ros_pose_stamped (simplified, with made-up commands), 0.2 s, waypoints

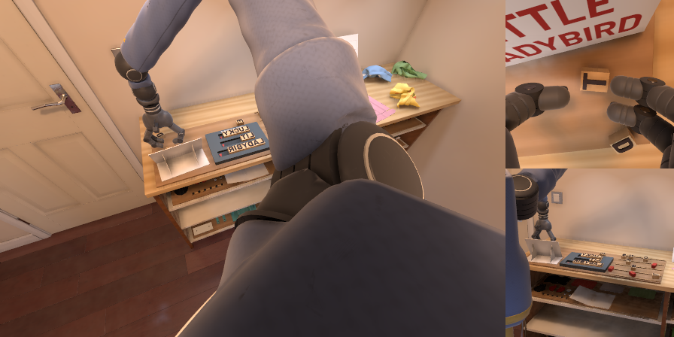R 761 -442 64, 0 -1 -100, 76 65 -1, 38, tips 0 -31 159, 15 29 161, -15 29 160. Base. Head -59 51. Camera 97 -71 709, 32 -54 -78, -86 -52 0
pose: {position: {x: 0.7609, y: -0.4416, z: 0.0640}, orientation: {x: 0.417, y: 0.909, z: -0.004, w: 0.000}}
gripper: {position: 0.0383}
thumb: {thumb_x: 0.0000, thumb_y: -0.0315, thumb_z: 0.1588}
index: {index_x: 0.0152, index_y: 0.0293, index_z: 0.1606}
middle: {middle_x: -0.0152, middle_y: 0.0294, middle_z: 0.1604}
base: {forward: 0.0000, left: 0.0000, turn_left: 0.000}
head: {pan: -1.026, tilt: 0.889}

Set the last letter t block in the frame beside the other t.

pose: {position: {x: 0.7645, y: -0.4392, z: 0.0535}, orientation: {x: 0.414, y: 0.910, z: 0.000, w: 0.003}}
gripper: {position: 0.0384}
thumb: {thumb_x: 0.0000, thumb_y: -0.0318, thumb_z: 0.1588}
index: {index_x: 0.0152, index_y: 0.0285, index_z: 0.1606}
middle: {middle_x: -0.0152, middle_y: 0.0286, middle_z: 0.1604}
base: {forward: 0.0001, left: 0.0000, turn_left: 0.001}
head: {pan: -1.024, tilt: 0.889}
